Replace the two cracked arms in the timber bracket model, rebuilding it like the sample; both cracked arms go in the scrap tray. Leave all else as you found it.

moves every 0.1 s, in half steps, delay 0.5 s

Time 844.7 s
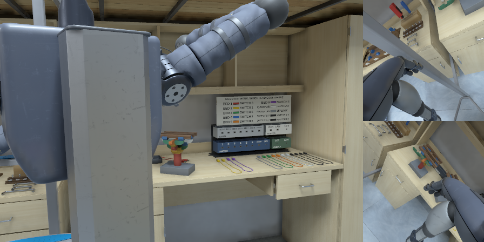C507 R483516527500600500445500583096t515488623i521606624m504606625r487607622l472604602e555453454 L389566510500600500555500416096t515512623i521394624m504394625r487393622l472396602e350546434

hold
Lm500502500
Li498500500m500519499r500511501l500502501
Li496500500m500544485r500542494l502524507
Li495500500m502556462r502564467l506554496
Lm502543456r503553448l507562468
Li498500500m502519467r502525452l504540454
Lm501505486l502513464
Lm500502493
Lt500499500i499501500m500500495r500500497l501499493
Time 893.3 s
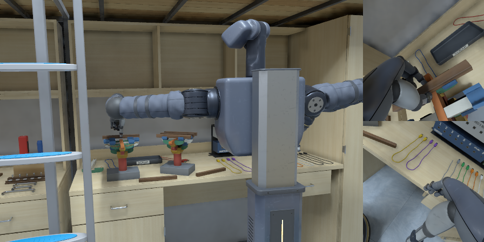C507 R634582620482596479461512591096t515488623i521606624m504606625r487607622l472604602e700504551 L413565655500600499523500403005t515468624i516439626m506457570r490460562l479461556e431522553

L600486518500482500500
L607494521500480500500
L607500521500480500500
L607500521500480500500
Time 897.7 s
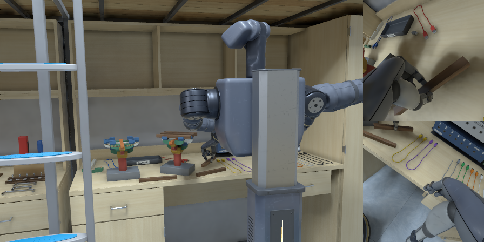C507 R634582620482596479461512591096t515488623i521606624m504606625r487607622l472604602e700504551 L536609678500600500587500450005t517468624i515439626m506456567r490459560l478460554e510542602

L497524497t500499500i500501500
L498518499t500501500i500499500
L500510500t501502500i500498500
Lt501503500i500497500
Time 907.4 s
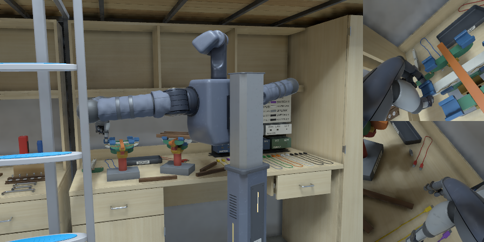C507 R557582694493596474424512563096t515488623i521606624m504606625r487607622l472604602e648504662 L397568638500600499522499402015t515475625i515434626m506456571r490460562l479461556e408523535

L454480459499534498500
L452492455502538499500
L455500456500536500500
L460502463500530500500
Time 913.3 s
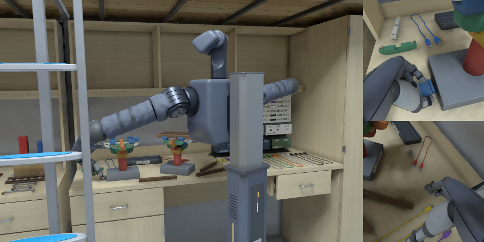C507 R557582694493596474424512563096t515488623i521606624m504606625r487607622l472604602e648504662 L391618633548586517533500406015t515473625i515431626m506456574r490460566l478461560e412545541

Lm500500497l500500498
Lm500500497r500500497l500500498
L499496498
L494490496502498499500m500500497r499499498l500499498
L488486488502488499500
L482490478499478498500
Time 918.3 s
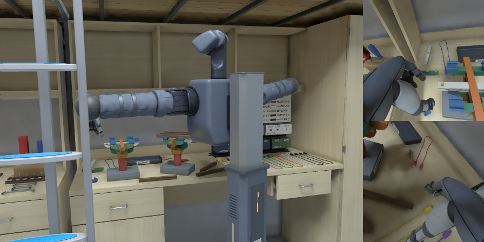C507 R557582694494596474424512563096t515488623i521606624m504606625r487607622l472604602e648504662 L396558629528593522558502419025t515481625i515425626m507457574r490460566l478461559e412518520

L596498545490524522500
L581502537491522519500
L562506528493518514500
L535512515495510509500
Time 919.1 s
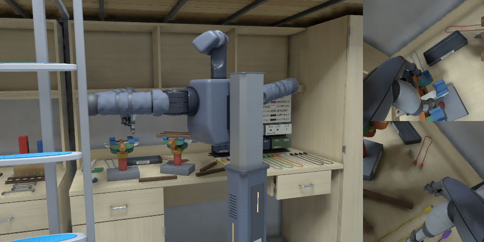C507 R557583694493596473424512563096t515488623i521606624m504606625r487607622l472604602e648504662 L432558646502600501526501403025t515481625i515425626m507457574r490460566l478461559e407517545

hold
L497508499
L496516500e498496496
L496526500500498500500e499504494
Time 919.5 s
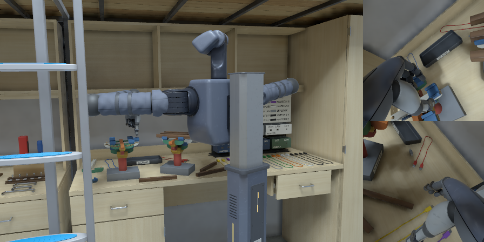C507 R557582694493596473424512563096t515488623i521606624m504606625r487607622l472604602e648504662 L436561647500600500523500403025t515481625i515425626m507457574r490460566l478461559e407518550

L497530499t500495500i500504500e499508498
L499528498t500494500i500505500e500512496
L500518500i500505500
Lt500495500i500505500
Lt500495500i500505500
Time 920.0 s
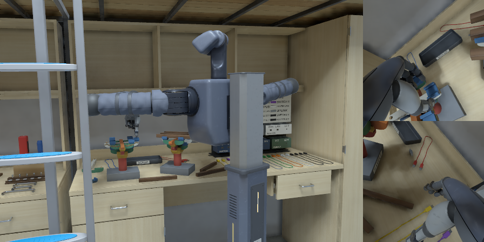C507 R557583694493596473424512563096t515488623i521606624m504606625r487607622l472604602e648504662 L435563647500600500524500403025t515481625i515425626m507457574r490460566l478461559e407518550

L500500500t500495500i500506500
Lt500498499i500503499
Lt500496498i500505498m500500498r500499498l501500499
Lt500495498m500500497r500500497l501500497
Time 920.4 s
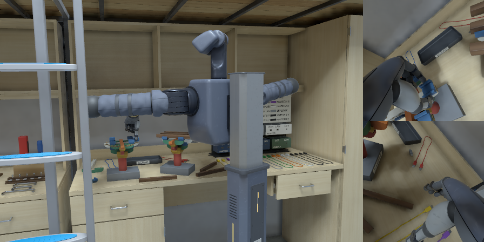C507 R557582694494596474424512563096t515488623i521606624m504606625r487607622l472604602e648504662 L435568647500600500524500403017t515476625i515430626m507457574r490460566l478461559e407520550

L500498500t500493499i500506499
L500490500m500500497r500500497
L500480500l500499498
L500464500
L499454498
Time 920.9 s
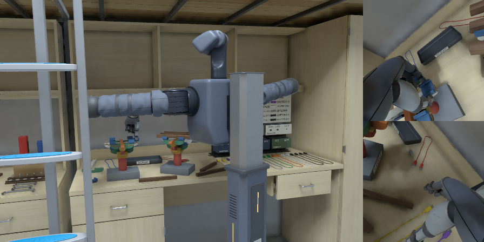C507 R557583694493596473424512563096t515488623i521606624m504606625r487607622l472604602e648504662 L435568647500600500524500403014t515474624i515433625m507457573r490460565l479461559e407520550

L489456496502504499500
L474468490499508498500i501506499m500500499r500499499
L449484478499516498500
L425494467500524500500
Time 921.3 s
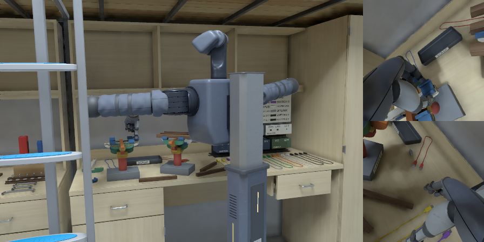C507 R557582694493596473424512563096t515488623i521606624m504606625r487607622l472604602e648504662 L435566647500600500524500403014t515473625i515432626m507457569r490460562l479460556e407519550

L408500459500528500500
L398500457500532500500
L396500456500534500500
L396500456500534500500e505500472
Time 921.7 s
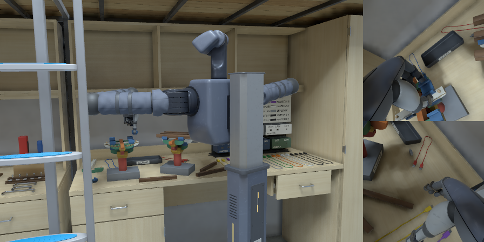C507 R557583694493596473424512563096t515488623i521606624m504606625r487607622l472604602e648504662 L431557646500600500520500402014t515473625i515432626m507457569r490459561l479460555e407517545

L396500456500534500500e502500488
L398500457501534502500e499500503
L411502460501530502500
L425502467500524500500
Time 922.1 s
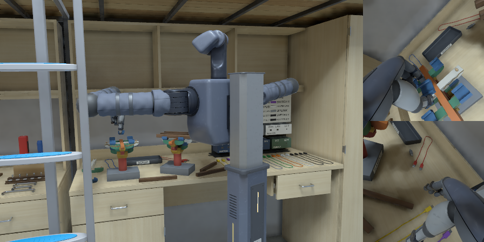C507 R557582693493596474424512563096t515488623i521606624m504606625r487607622l472604602e648504662 L411557637501600500499500400014t515473625i515432626m507457568r490459561l479460555e408518533

L447510477498518501500
L467520488499512503500
L474544490501508502500
L476568489500508500500
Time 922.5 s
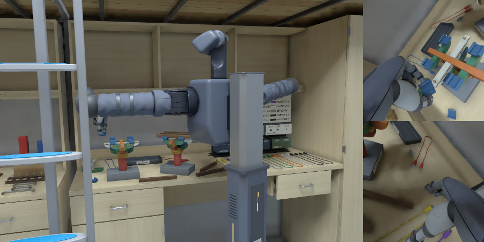C507 R557583693493596473424512563096t515488623i521606624m504606625r487607622l472604602e648504662 L392557629501600500477500403014t515473625i515432626m507457568r490459561l479460555e409518532

L473588488500510500500
L468602488500510500500
L468606486500510500500e500530526
L470602487500510500500e500530535
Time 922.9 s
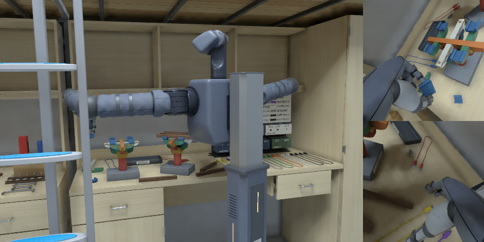C507 R557583694493596474424512563096t515488623i521606624m504606625r487607622l472604602e648504662 L379560623500600500463500407014t515473625i515432626m507457568r490459561l479460555e408520536

L476590491499508503500
L486580493
L492570497
L497562499
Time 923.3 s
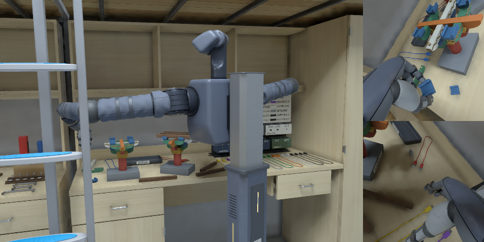C507 R557582694493596474424512563096t515488623i521606624m504606625r487607622l472604602e648504662 L372580621501600500457501410014t515473625i515432626m507457568r490459561l479460555e408526541

L500548500500502500500
L500532500
L500514500
hold
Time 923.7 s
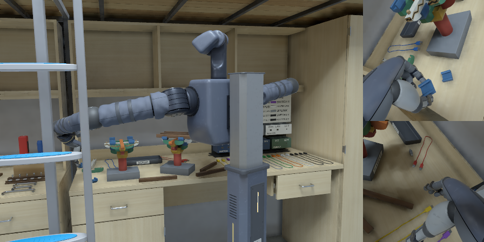C507 R557582694493596474424512563096t515488623i521606624m504606625r487607622l472604602e648504662 L368597619501600499453500412014t515473625i515432626m507457568r490459561l479460555e408532546

hold
hold
hold
L500508500
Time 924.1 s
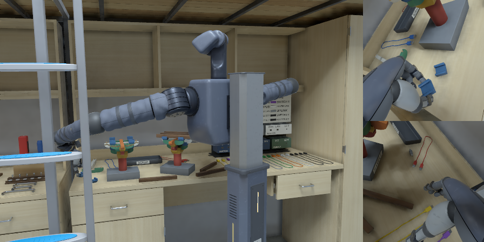C507 R557582694493596474424512563096t515488623i521606624m504606625r487607622l472604602e648504662 L368608619501600499452500412014t515473625i515432626m507457568r490459561l479460555e409537550

L500518500
L501528502502500499500
L500532500t500495499i501505499
L499528498t500498500i500502500
L500518500t500501500i500499500
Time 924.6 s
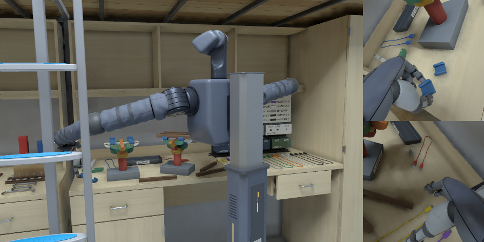C507 R557582694493596473424512563096t515488623i521606624m504606625r487607622l472604602e648504662 L368608619500600499452500412014t515473625i515432626m507457568r490459561l479460555e409538550

Lt500502500i500498500
L500502500t500503500i500497500
L500500500t500504500i500496500
Lt500506500i500495500m500500503r500500502l500500502
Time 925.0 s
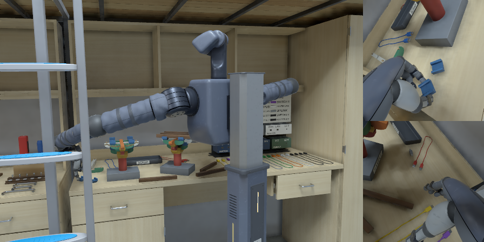C507 R557583694493596473424512563096t515488623i521606624m504606625r487607622l472604602e648504662 L368614619501600500452500412014t515473625i515432626m507457568r490459561l479460555e410541553

Lm499500504l500501503
Lm499500505r500500503l500502503
Ll500501503
Lr500500502
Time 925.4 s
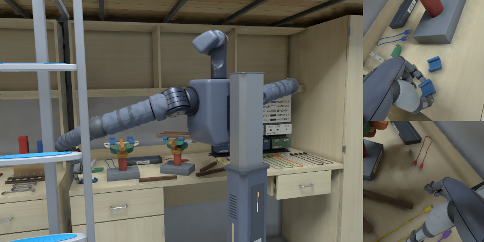C507 R557582694493596474424512563096t515488623i521606624m504606625r487607622l472604602e648504662 L368616619501600500452501412018t515476625i515429626m507457568r490459561l479460555e410542554

L500492500r500500502
L500482500
L500470500r500501501
L500462500e495474483
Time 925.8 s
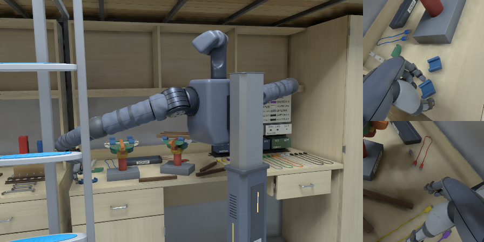C507 R557582694493596473424512563096t515488623i521606624m504606625r487607622l472604602e648504662 L368616619501600500452501412025t515481625i515425626m506457572r490459563l479461558e410542554

L500444500e492464477
L502426499
L509410500500496500500
L514398503500492500500
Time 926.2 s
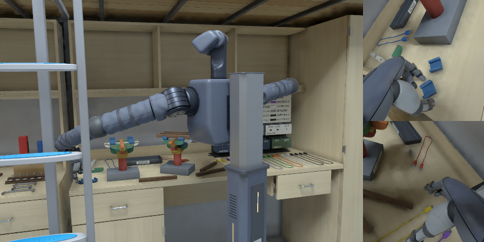C507 R557583694493596473424512563096t515488623i521606624m504606625r487607622l472604602e648504662 L368614619501600500452501412025t515481625i515425626m506457573r490459565l478461559e410540552

L521396504500488500500
L529398507500486500500
L534398507500484500500
L534400507500482500500e505462461
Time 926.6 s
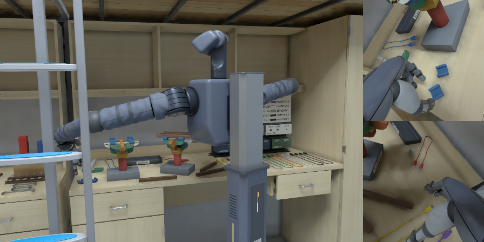C507 R557583694493596473424512563096t515488623i521606624m504606625r487607622l472604602e648504662 L368601619501600500452500412025t515481625i515425626m506457574r490460566l478461559e408532545

L533408505499482498500m500500501e503468472
L534422507499482498500e503472477
L544450511499476498500e508484473
L556474513500470500500
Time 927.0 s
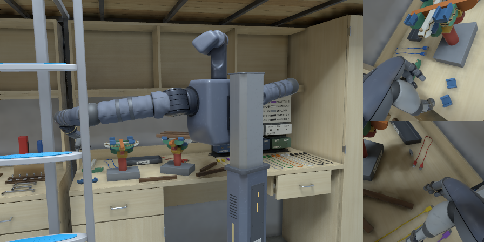C507 R557582694494596473424512563096t515488623i521606624m504606625r487607622l472604602e648504662 L373578620500600500461500408025t515481625i515425626m506457574r490460566l478461559e408524535

L565490513500466500500
L569496514502464499500
L570500515502462499500
L567500514499462498500
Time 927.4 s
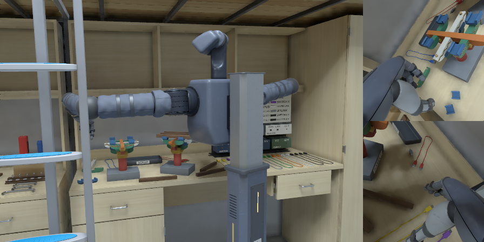C507 R557583693493596473424512563096t515488623i521606624m504606625r487607622l472604602e648504662 L380561621500600500472500404025t515481625i515425626m506457574r490460566l478461559e409519531

L563504514499466498500
L553508512500472500500
L534512507500482500500
L514514503499492498500
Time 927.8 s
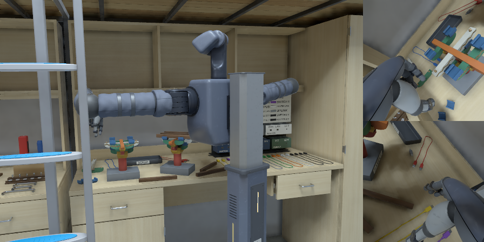C507 R557582693494596474424512563096t515488623i521606624m504606625r487607622l472604602e648504662 L393558624499600500496500400025t515481625i515425626m506457574r490460566l478461559e411518524

L504512500
hold
hold
hold
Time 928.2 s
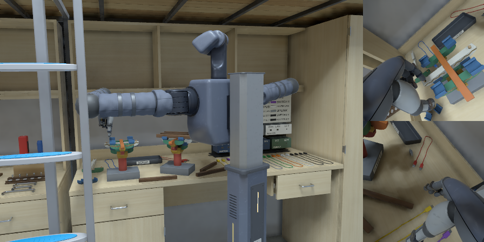C507 R557583694493596473424512563096t515488623i521606624m504606625r487607622l472604602e648504662 L407559627499600500522500402025t515481625i515425626m506457574r490460566l478461559e411517523

L497506499
L497514499
L497524499500498500500
L497530499t500494500i500506500
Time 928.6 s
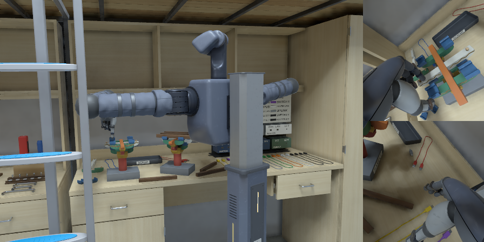C507 R557582694493596473424512563096t515488623i521606624m504606625r487607622l472604602e648504662 L408561627500600500524500403025t515481625i515425626m506457574r490460566l478461559e411518523

L500528500i500507500
L500520500t500494500
L500510500t500494500i500507500
Lt500495500i500507500
Lt500499499i500503499
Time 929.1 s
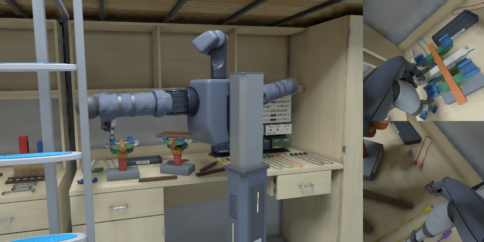C507 R557582694493596473424512563096t515488623i521606624m504606625r487607622l472604602e648504662 L408564627500600500524500403025t515481625i515425626m506457574r490460566l478461559e411518523

Lt501495498i501506498m500499499r500500499l501500499
Lm500500497r500500497l501500498
Lt501493499l501500497
L500498500m500500497r500500497
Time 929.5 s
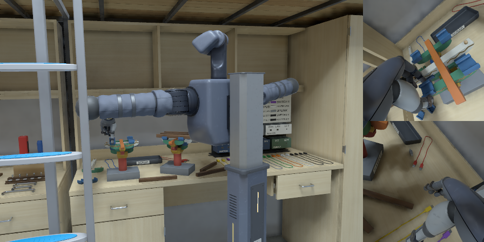C507 R557582694493596474424512563096t515488623i521606624m504606625r487607622l472604602e648504662 L407568627500600500524500403015t515474625i515432626m506457574r490460566l478461559e411519523

L500492500
L500484500i500506499m500500497r500499498l500499498
L500470500
L500458500
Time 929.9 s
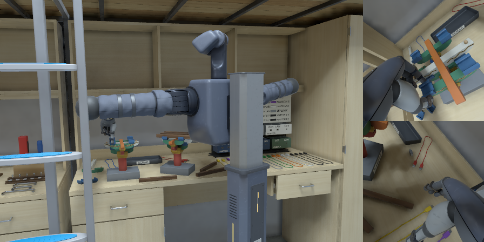C507 R557582694493596474424512563096t515488623i521606624m504606625r487607622l472604602e648504662 L407568627500600500524500403015t515475624i515433626m506456573r490460565l479461559e411519523

L490456502500502500500
L476462506500506500500
L452480510500510500500e494492511
L428494516500514500500e492496521
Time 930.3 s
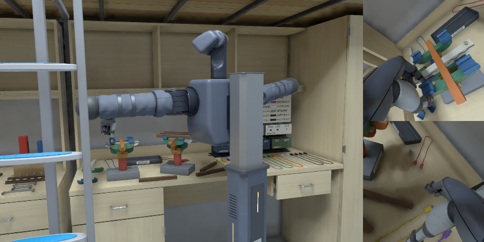C507 R557582694493596473424512563096t515488623i521606624m504606625r487607622l472604602e648504662 L407566627500600500524500403014t515474625i515433626m506456569r491460562l479460556e411519523

L409500518500516500500e488500533
L402502521502518499500e486502543
L404512520502520499500
L414528518501518502500
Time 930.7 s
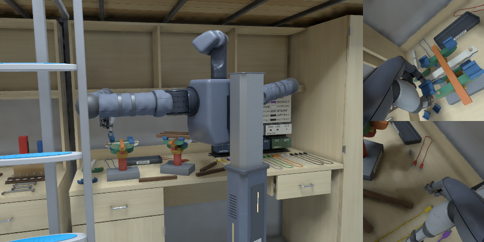C507 R557582693493596474424512563096t515488623i521606624m504606625r487607622l472604602e648504662 L405558628500600500523500403014t515474625i515433626m506457568r491459561l479460555e411518524

L431556512501514502500
L449580509501510502500
L461596506501506502500
L466598506501506502500
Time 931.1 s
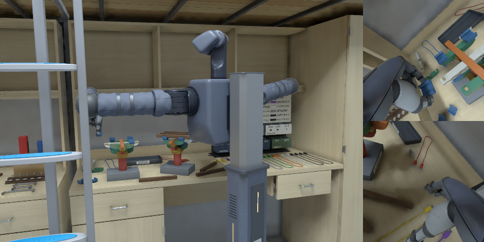C507 R557583694493596474424512563096t515488623i521606624m504606625r487607622l472604602e648504662 L385558632501600500509500400014t515474625i515433626m506457568r491459561l479460555e408518534

L466598506501506502500
L468598507498506501500e505538546
L474588505498504501500e506534543
L482576504501504502500t499494499e505532537
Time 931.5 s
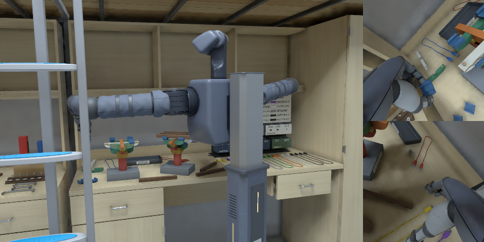C507 R557582694493596474424512563096t515488623i521606624m504606625r487607622l472604602e648504662 L371571635501600500499500400014t515474625i515433626m506457568r491459561l479460555e407523543

L489566500
L496558500
L500542500
L500528500
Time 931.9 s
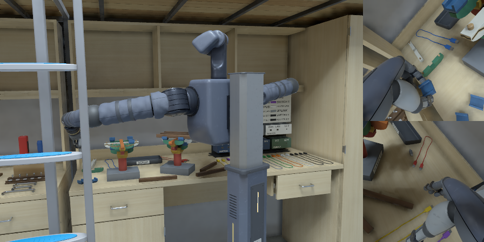C507 R557582694493596474424512563096t515488623i521606624m504606625r487607622l472604602e648504662 L364592636501600500495500400014t515474625i515433626m506457568r491459561l479460555e408532552

L500512500
hold
hold
hold
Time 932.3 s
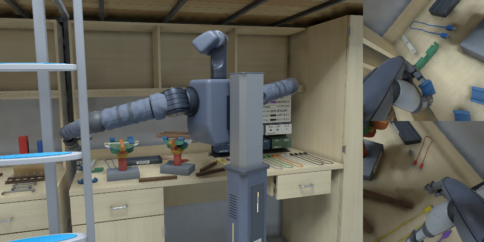C507 R557582694493596474424512563096t515488623i521606624m504606625r487607622l472604602e648504662 L362606636500600500494500400014t514474625i515433626m506457568r491459561l479460555e409538557

hold
L500508500
L500518500500498500500
L503528501500496500500
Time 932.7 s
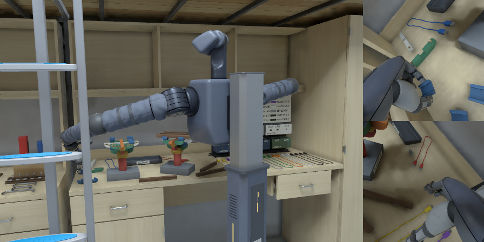C507 R557582694493596474424512563096t515488623i521606624m504606625r487607622l472604602e648504662 L362608636500600500494500400014t514474625i515433626m506457568r491459561l479460555e410539557

L503530501t501496499i500505499
L500526500500498500500t500499500i500502500
L500520500t500501500i500499500
Lt500502500i500498500
Lt500503500i500496500
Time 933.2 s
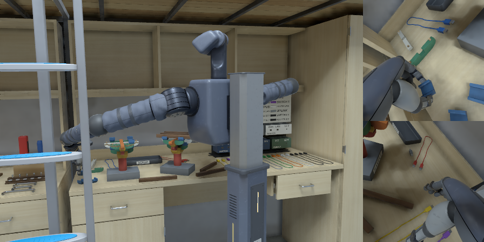C507 R557582694493596473424512563096t515488623i521606624m504606625r487607622l472604602e648504662 L362612636500600500495500400014t514474625i515433626m506457568r491459561l479460555e410540558

Lt500504500i500495500
L500500500t500506500i500494500m500500502r500500502l500500502
Lt501504500
Lm500500505
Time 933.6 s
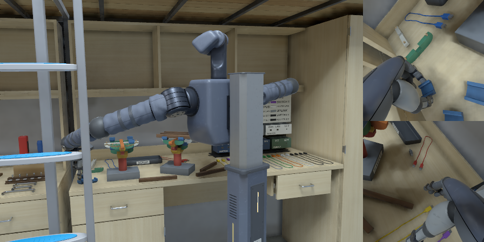C507 R557583694493596473424512563096t515488623i521606624m504606625r487607622l472604602e648504662 L363616636500600500496500400016t514475625i515432626m506457568r491459561l479460555e411543559

Lr499500502l500500502
L500498500
L500492500r500500502
L500482500r500500502l500501501
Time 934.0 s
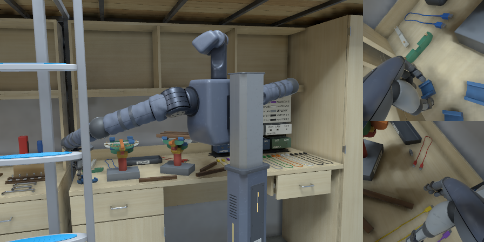C507 R557582694493596473424512563096t515488623i521606624m504606625r487607622l472604602e648504662 L363616636500600500496500400025t514481625i515426626m506457570r491459562l479460556e411543560

L500472500m500500501
L500462500
L499446498l501500501
L502430499e488458477
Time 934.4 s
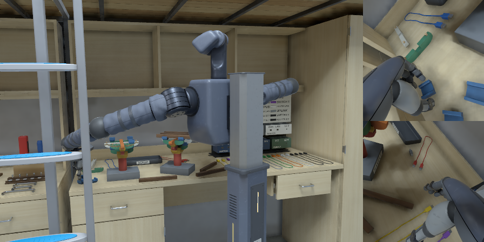C507 R557582694493596473424512563096t515488623i521606624m504606625r487607622l472604602e648504662 L363616637500600500496500400026t515481625i515425626m506457573r490459564l478460558e411543559

L510414498500498500500
L520402500
L530400498500496500500
L536402497
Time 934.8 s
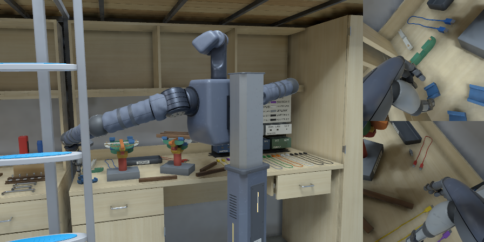C507 R557582694493596473424512563096t515488623i521606624m504606625r487607622l472604602e648504662 L363609637500600500496500400026t515481625i515425626m506457574r490459566l478461559e410540557

L540402498499496498500
L543404499499496498500
L551410497500494500500e501464467
L564422496500492500500e502464464
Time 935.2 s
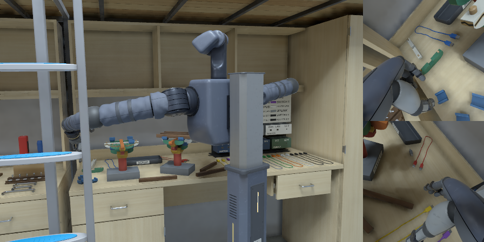C507 R557583694493596473424512563096t515488623i521606624m504606625r487607622l472604602e648504662 L366588636499600500498500400026t515481625i515425626m506457574r490459566l479461560e407528548

L581442495499490498500
L593462494499490498500
L601480496499490498500
L604494494499488498500
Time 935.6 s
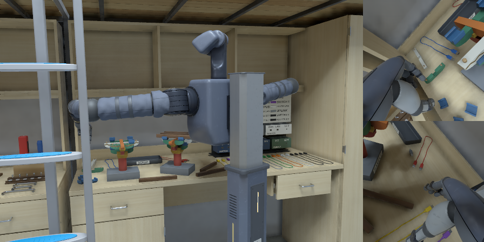C507 R557582694494596473424512563096t515488623i521606624m504606625r487607622l472604602e648504662 L376567636499600500501500400026t515481625i515425626m506457574r490459566l479461560e407521540

L606500493500488500500
L606500493500488500500
L603498497499488498500
L597498497499488498500
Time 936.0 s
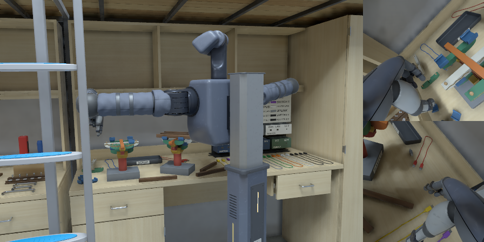C507 R557582693493596473424512563096t515488623i521606624m504606625r487607622l472604602e648504662 L395558635499600500509500400026t515481625i515425626m506457574r490459566l479461560e409517532

L581504495499490498500
L561508495501494497500
L534514498
L513516501500498500500
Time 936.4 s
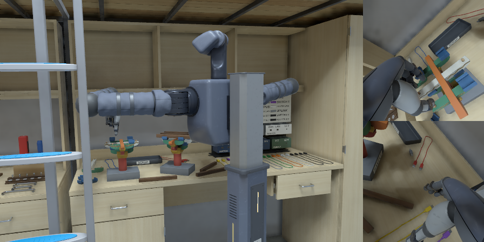C507 R557582693494596474424512563096t515488623i521606624m504606625r487607622l472604602e648504662 L417558633499600500518500402026t515481625i515425626m506457574r490459566l479461560e409517530

hold
L500504500
hold
hold
